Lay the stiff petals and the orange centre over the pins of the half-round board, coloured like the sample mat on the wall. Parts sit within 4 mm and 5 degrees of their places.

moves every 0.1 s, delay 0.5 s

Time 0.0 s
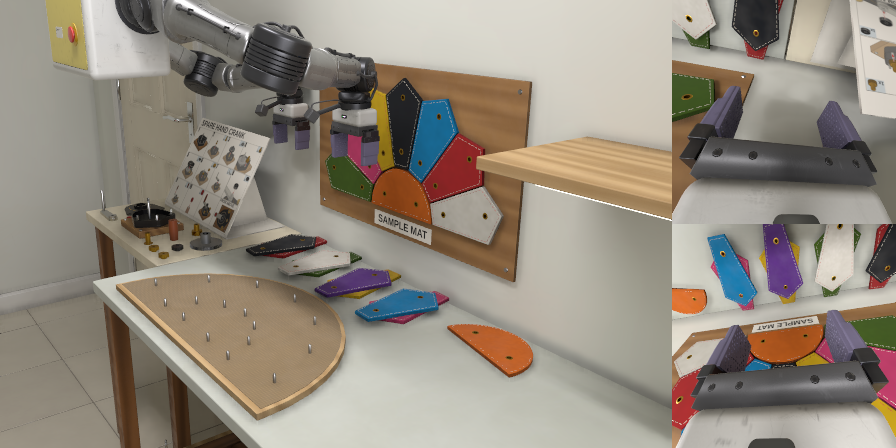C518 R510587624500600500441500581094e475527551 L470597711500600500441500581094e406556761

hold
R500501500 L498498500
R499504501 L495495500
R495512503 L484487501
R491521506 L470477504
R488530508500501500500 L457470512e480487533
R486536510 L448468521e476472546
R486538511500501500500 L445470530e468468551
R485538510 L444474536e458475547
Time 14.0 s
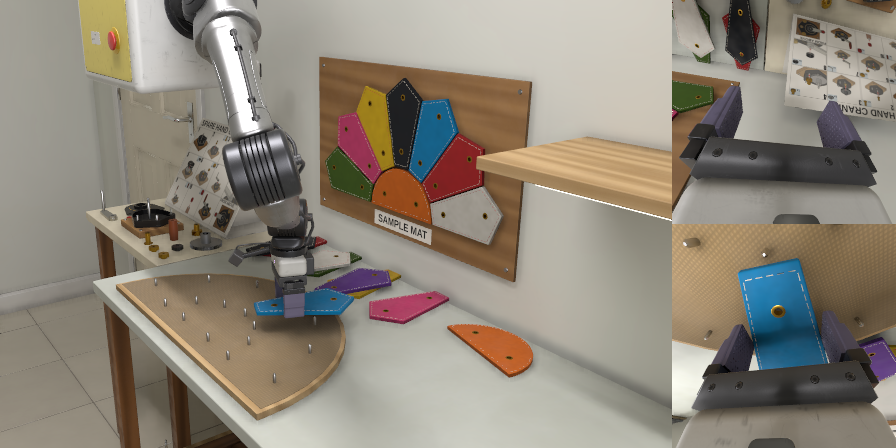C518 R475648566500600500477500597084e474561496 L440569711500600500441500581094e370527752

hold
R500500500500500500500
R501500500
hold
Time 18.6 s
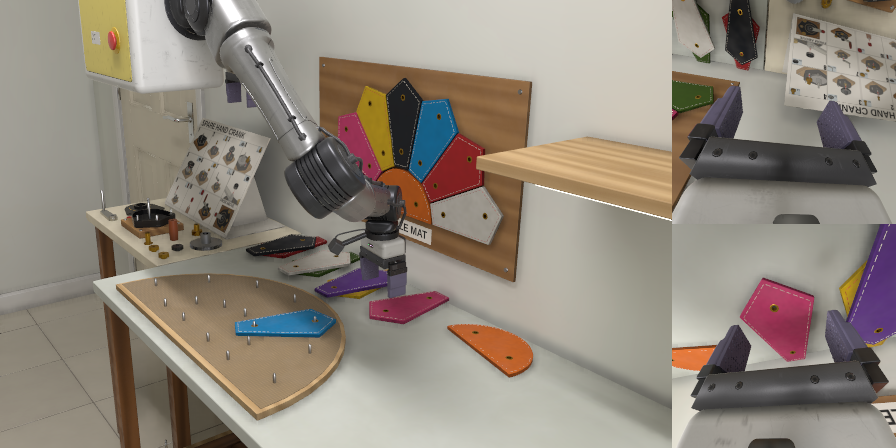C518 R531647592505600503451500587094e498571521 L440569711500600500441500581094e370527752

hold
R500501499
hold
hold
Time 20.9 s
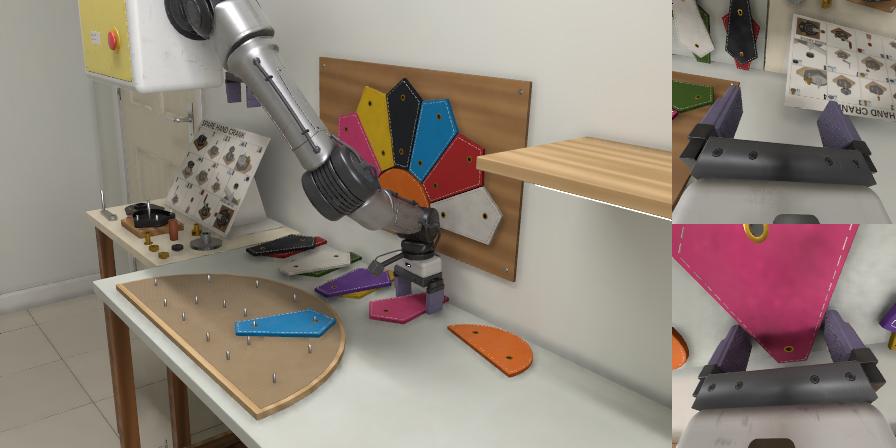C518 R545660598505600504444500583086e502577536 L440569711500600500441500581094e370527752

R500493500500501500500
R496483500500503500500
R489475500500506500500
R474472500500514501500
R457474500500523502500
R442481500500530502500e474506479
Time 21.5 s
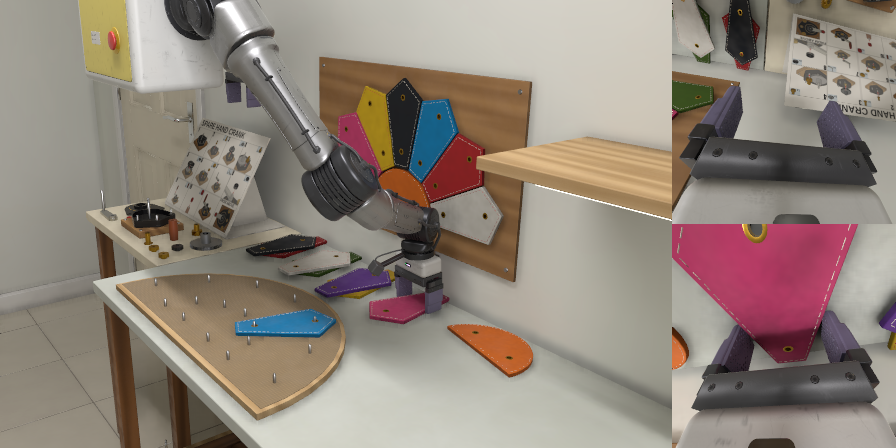C518 R545659598505600504445500583085e502576535 L440569711500600500441500581094e370527752

R433489500500534502500e466512483
R430496501500537502500e457517488
R429500501500538502500
R430501501500537502500
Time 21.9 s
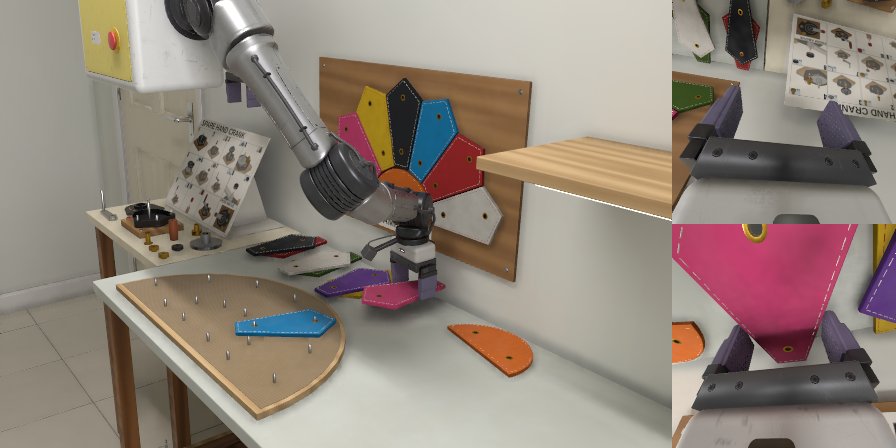C518 R538649598505600503457499590085e498575528 L440569711500600500441500581094e370527752

R431501501499537501500
R431500501499537501500
R430500501499537501500
R430500501499537500500e428504504
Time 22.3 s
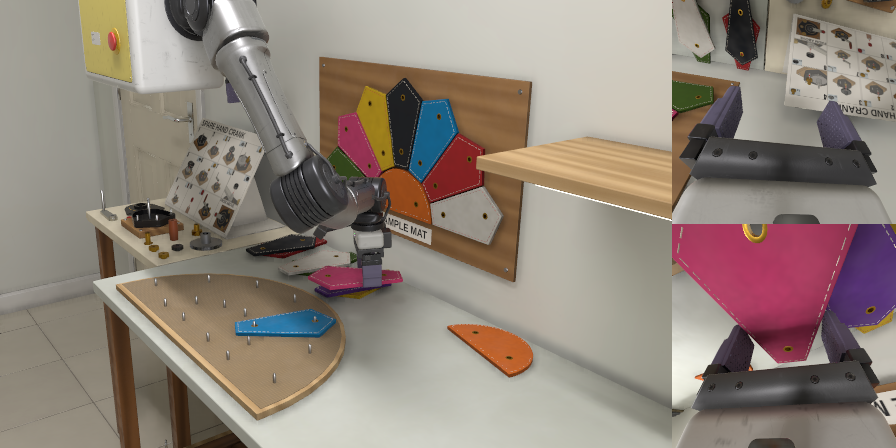C518 R511645598504600501505499600085e481581522 L440569711500600500441500581094e370527752

R431501501499537500500e426498506
R431501501499537500500e424492509
R432502501498537500500e423486511
R435506501498535499500e428481512
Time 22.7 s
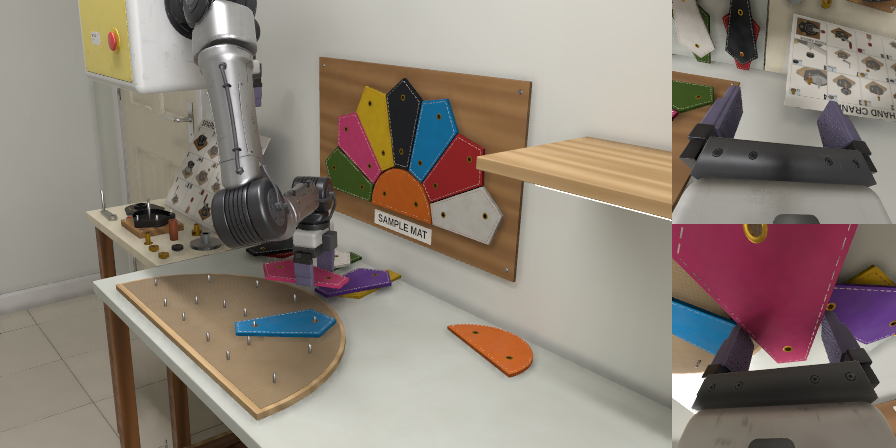C518 R486645599503600499550500587085e461586522 L440569711500600500441500581094e370527752

R441509501499531499500e437478513
R452511500499525499500e447478514
R466510500499519500500e454479518
R480507501500511500500e469485514
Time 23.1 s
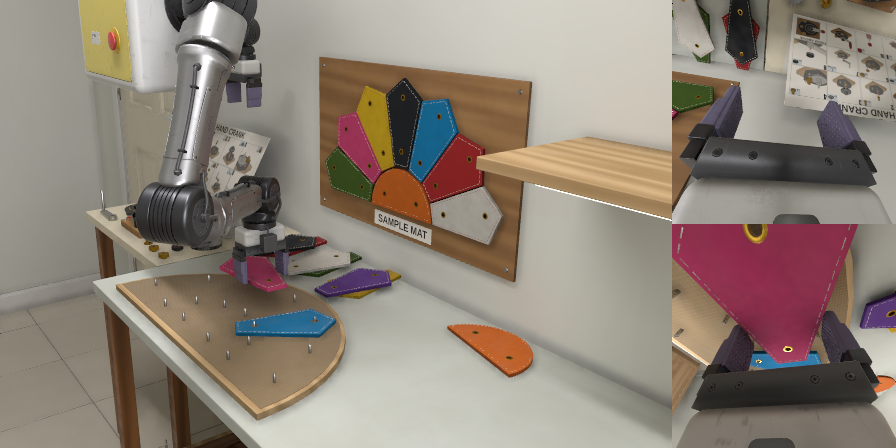C518 R453645599501600496590501543085e422584525 L440569711500600500441500581094e370527752

R490503501500505500500
hold
R500500499
R500500500500500500500
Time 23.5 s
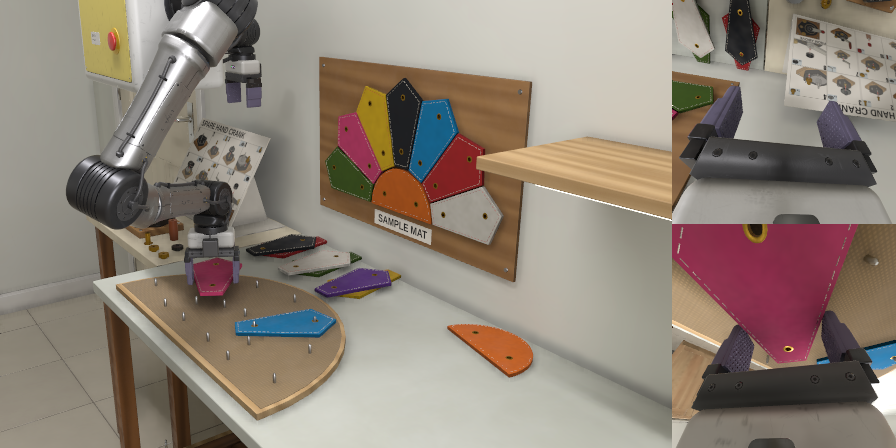C518 R432649599500600494600500506085e404577530 L440569711500600500441500581094e370527752

hold
R500500500
hold
hold
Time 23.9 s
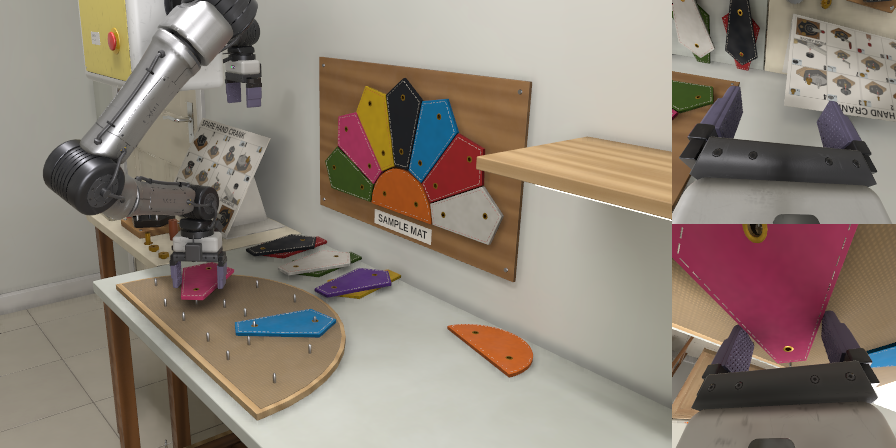C518 R427650599500600493600500496085e395573534 L440569711500600500441500581094e370527752

R500502499
R500503499500500499500
R500505499
R500506500
R500507500
R500507500
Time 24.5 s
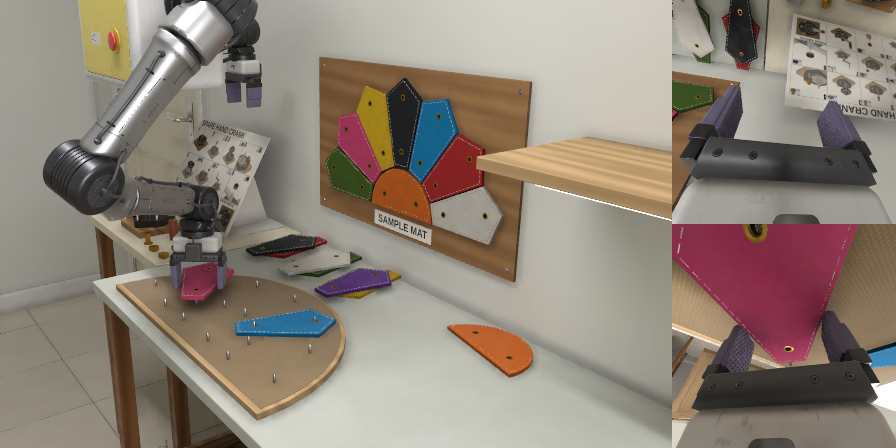C518 R427651599500600493600500496085e395573533 L440569711500600500441500581094e370527752

R500507500
R500507500
R500506500
R500504500e497499505
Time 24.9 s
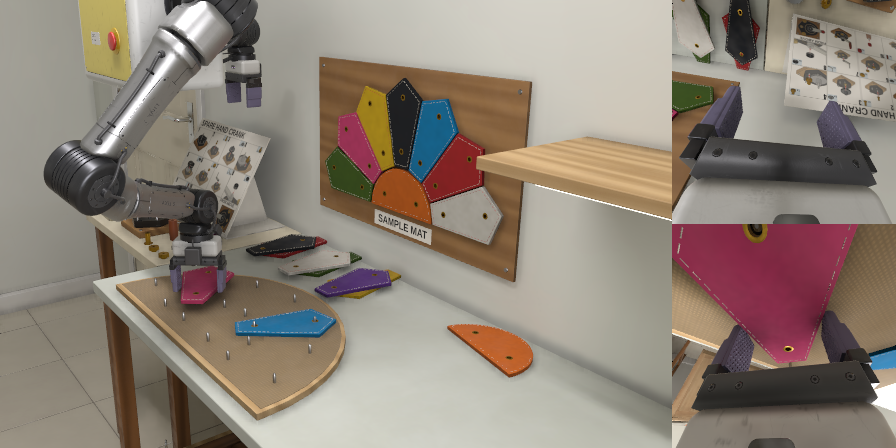C518 R427653599500600493600499496085e396574534 L440569711500600500441500581094e370527752

Re496498505
hold
R500500500
hold
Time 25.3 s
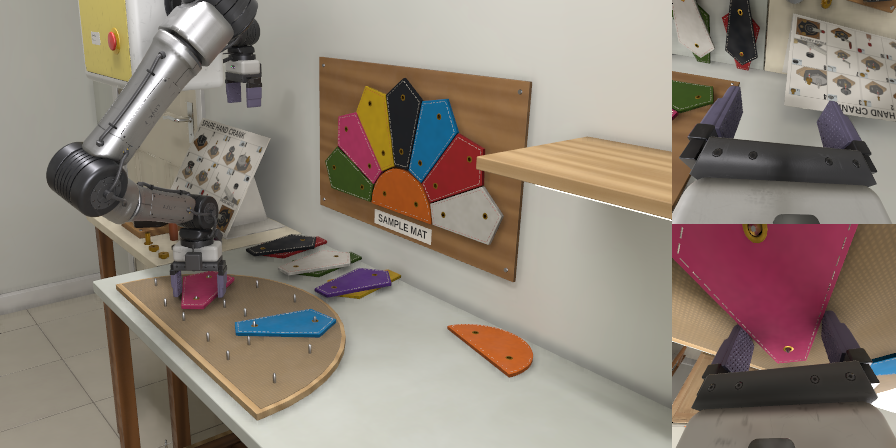C518 R427656599500600493600499496085e396575534 L440569711500600500441500581094e370527752

R500500500500500500510
hold
hold
hold
hold
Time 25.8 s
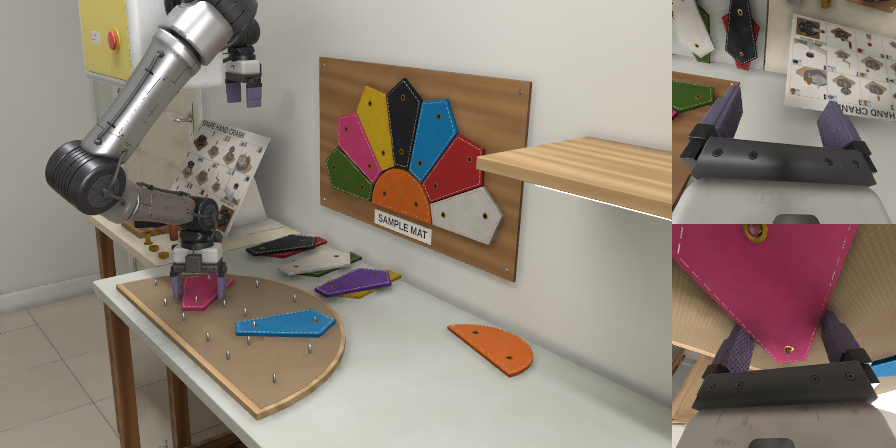C518 R427657599500600493600499496085e395574536 L440569711500600500441500581094e370527752

hold
hold
hold
R500498500
R500494500
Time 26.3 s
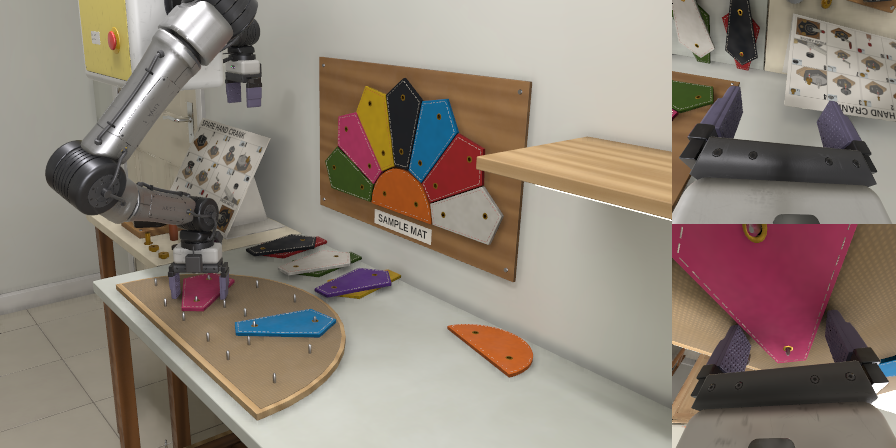C518 R427657599500600493600499496094e395574536 L440569711500600500441500581094e370527752

R503486501500497500500
R509480502500492501500
R524479505500481502500e523513490
R539482509501469502500e543525489
R552488512502459502500e563533490
R557495513501453503500e576533494
R561499514501450502500e584529497
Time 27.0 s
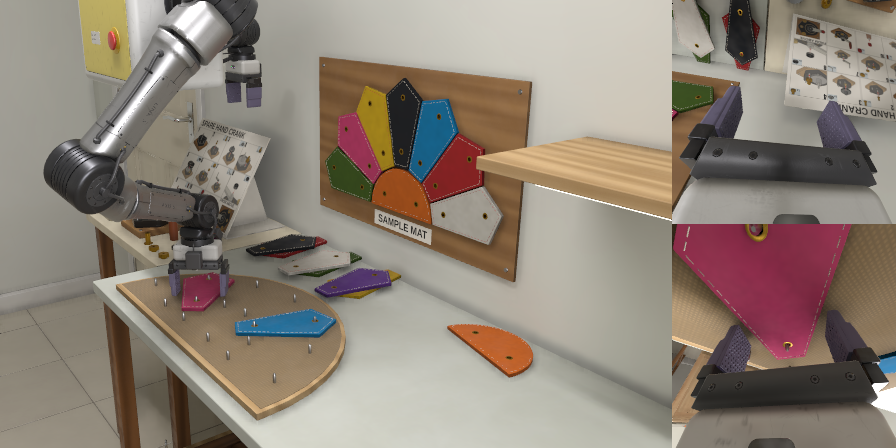C518 R427653599501600493600499498094e395574535 L440569711500600500441500581094e370527752

R562500514501449502500e586521500
R560500514501450502500e584513502
R560500514502450502500e583505505
R561501514502450502500
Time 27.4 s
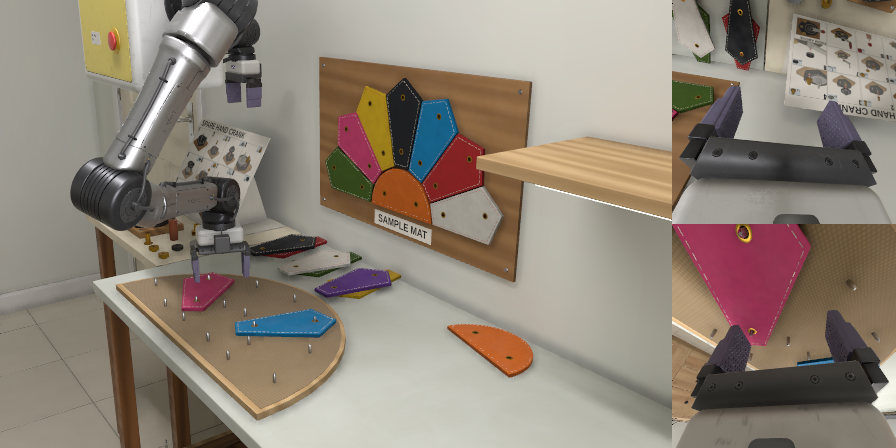C518 R444646603500600495590502544094e419586531 L440569711500600500441500581094e370527752

R560502513501450502500
R556506513501452501500
R552509512502456501500
R541510509502465500500
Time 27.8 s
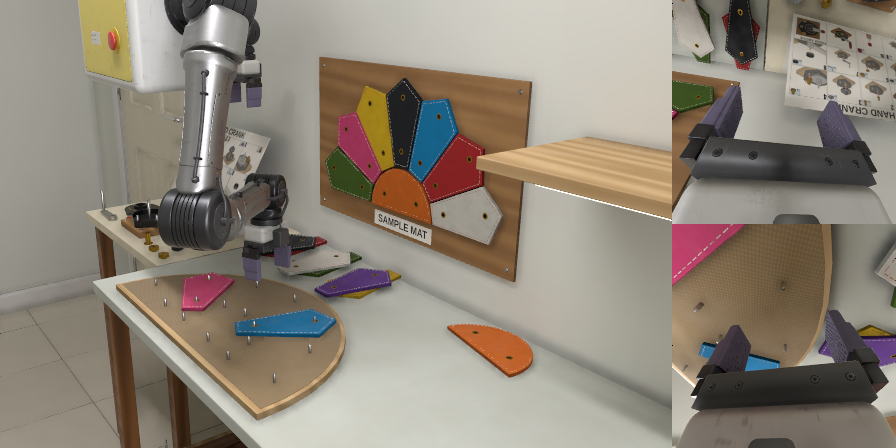C518 R466646608501600496546503589094e445591531 L440569711500600500441500581094e370527752

R530509507501475500500
R517507504500485500500
R508504503500492500500
hold
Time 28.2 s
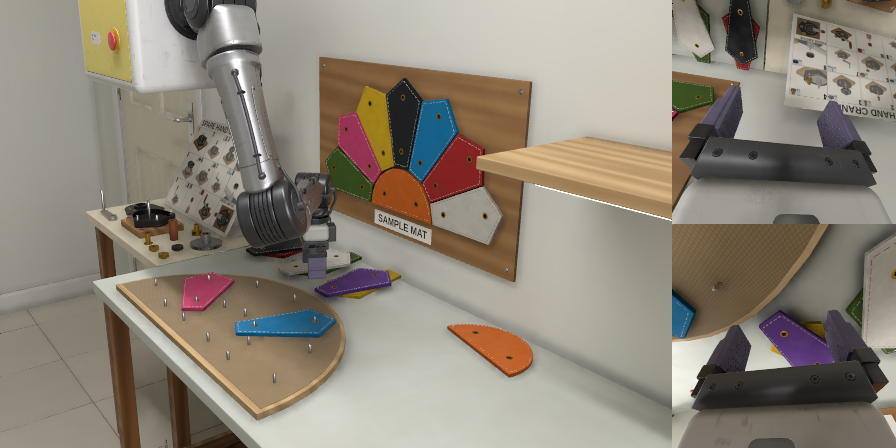C518 R494648615500600499469501595094e481588536 L440569711500600500441500581094e370527752

R500501500
hold
R500500500
hold
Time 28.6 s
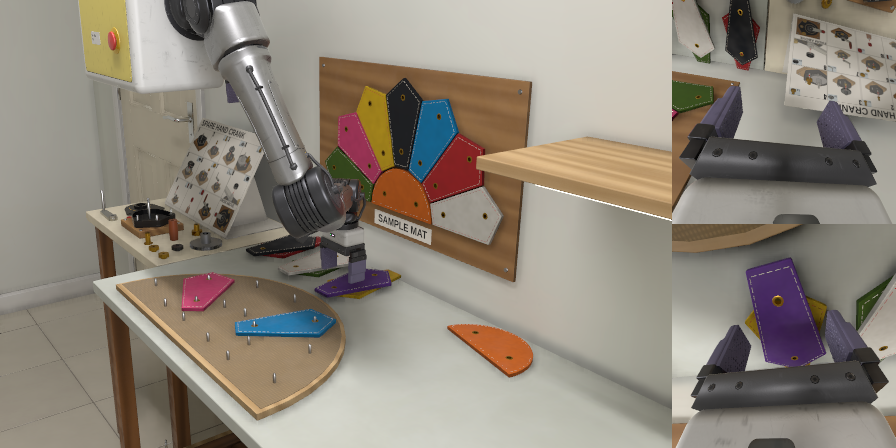C518 R505651617500600500440500580094e489586539 L440569711500600500441500581094e370527752

hold
R499503500
R499507500
R499513500
R500516500
R500514500
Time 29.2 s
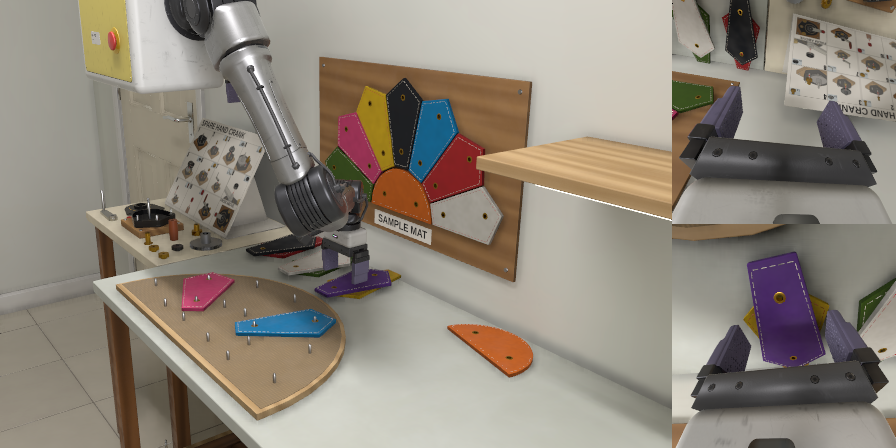C518 R505651617500600500439500579094e489586540 L440569711500600500441500581094e370527752

R500509500
R500504500
hold
hold
